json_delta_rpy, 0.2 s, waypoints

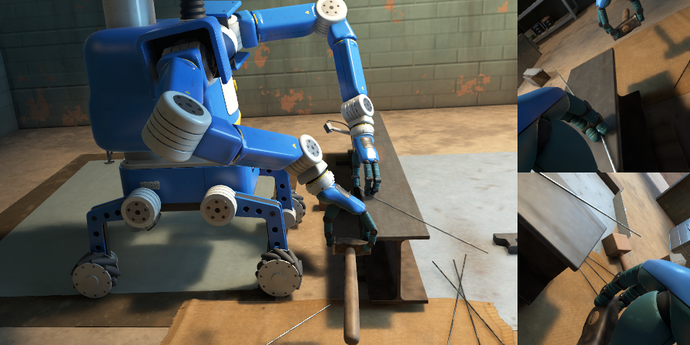R 416 -343 213, -7 -10 -99, 99 -10 -6, 58, tips 14 11 125, 25 79 125, -1 89 126. L 474 -16 215, -12 -8 -99, -38 92 -3, 60, tips 15 -9 125, 21 -84 125, 5 -85 125. Base. Camera 379 -1467 784, -12 94 -33, 99 10 -8

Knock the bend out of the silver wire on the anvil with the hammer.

{"right": {"position": {"x": 0.2, "y": -0.1, "z": 1.2}, "rotation": {"roll": -0.4, "pitch": 0.0, "yaw": 0.0}, "grip": 0.45, "thumb": {"thumb_x": 3.3, "thumb_y": 33.5, "thumb_z": -7.0}, "index": {"index_x": -4.1, "index_y": -17.2, "index_z": -2.7}, "middle": {"middle_x": 4.5, "middle_y": -14.5, "middle_z": -2.5}}, "left": {"position": {"x": 0.6, "y": 2.8, "z": -3.6}, "rotation": {"roll": 0.0, "pitch": 0.4, "yaw": -3.5}, "grip": 0.61, "thumb": {"thumb_x": -0.7, "thumb_y": -0.5, "thumb_z": 0.1}, "index": {"index_x": 0.0, "index_y": -0.2, "index_z": 0.0}, "middle": {"middle_x": 0.1, "middle_y": 3.1, "middle_z": 0.4}}, "base": {"forward": 0.2, "left": -0.1, "turn_left": 0.0}}
